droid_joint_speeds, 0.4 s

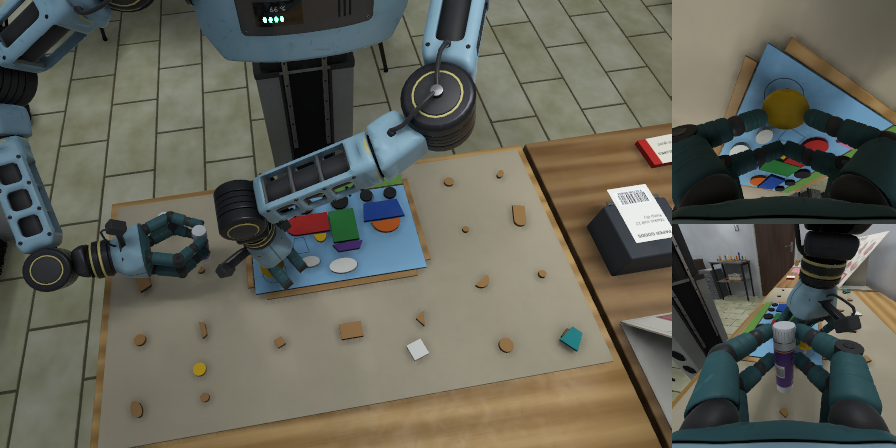R joints -1 65 -33 88 145 -82 -31, 309 -233 113, -16 97 -17, 99 17 1, 16, tips 19 -16 131, 19 17 130, -19 17 131, -19 -16 130. L joints 69 -14 -108 68 -100 81 -64, 330 -104 28, -10 16 -98, -87 -50 0, 31, tips 19 25 109, 19 -22 109, -19 -6 108, -19 6 108. Torso joints 747. Base. Camera 723 -53 805, -50 7 -86, 17 99 -2

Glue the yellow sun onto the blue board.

[0.00, 0.00, 0.00, 0.00, 0.00, 0.00, 0.00, 0.99, 0.000, 0.000, 0.000, 0.000, 0.000, 0.000, 0.000, 0.000, 0.000, 0.000, 0.000, 0.000, -0.06, -0.01, -0.04, -0.09, -0.03, -0.06, -0.05, 0.86, 0.000, 0.000, 0.000, 0.000, 0.000, 0.000, 0.000, 0.000, 0.000, 0.000, 0.000, 0.000, 0.000, 0.000, 0.000, 0.000]
